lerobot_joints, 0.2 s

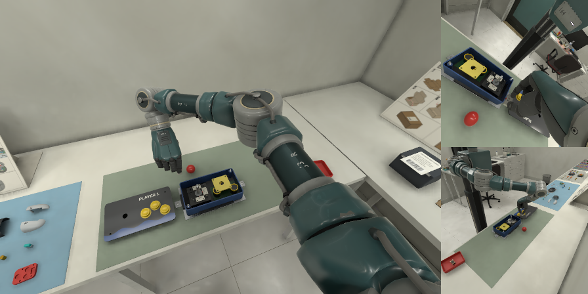R joints 88 11 -100 54 -60 109 44, 537 -28 118, -2 0 -100, -100 -2 2, 2, tips 15 35 125, 16 60 126, 7 44 68, -10 41 61, -21 40 55. Torso joints 687. Base. Head -20 46. Camera 131 -29 607, 65 -24 -72, -34 -94 0
{"j1.pos": 87.6, "j2.pos": 11.0, "j3.pos": -100.1, "j4.pos": 54.2, "j5.pos": -60.1, "j6.pos": 108.6, "j7.pos": 43.9, "grip.pos": 2, "thumb_x.pos": 15.0, "thumb_y.pos": 35.0, "thumb_z.pos": 124.8, "index_x.pos": 16.2, "index_y.pos": 59.8, "index_z.pos": 125.9, "middle_x.pos": 6.7, "middle_y.pos": 44.2, "middle_z.pos": 68.4, "ring_x.pos": -9.8, "ring_y.pos": 40.7, "ring_z.pos": 61.0, "little_x.pos": -21.5, "little_y.pos": 40.4, "little_z.pos": 55.1, "t1.pos": 686.8, "forward.pos": 0.0, "left.pos": 0.0, "turn_left.pos": 0.0, "pan.pos": -20.1, "tilt.pos": 45.8}

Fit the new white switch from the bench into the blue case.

{"j1.pos": 88.3, "j2.pos": 17.6, "j3.pos": -99.4, "j4.pos": 67.0, "j5.pos": -58.7, "j6.pos": 105.5, "j7.pos": 50.7, "grip.pos": 0, "thumb_x.pos": 15.6, "thumb_y.pos": 40.4, "thumb_z.pos": 123.4, "index_x.pos": 16.8, "index_y.pos": 55.1, "index_z.pos": 124.0, "middle_x.pos": 6.7, "middle_y.pos": 44.2, "middle_z.pos": 68.3, "ring_x.pos": -9.9, "ring_y.pos": 40.9, "ring_z.pos": 60.7, "little_x.pos": -20.8, "little_y.pos": 39.5, "little_z.pos": 55.7, "t1.pos": 686.7, "forward.pos": 0.0, "left.pos": 0.0, "turn_left.pos": 0.0, "pan.pos": -20.2, "tilt.pos": 45.8}
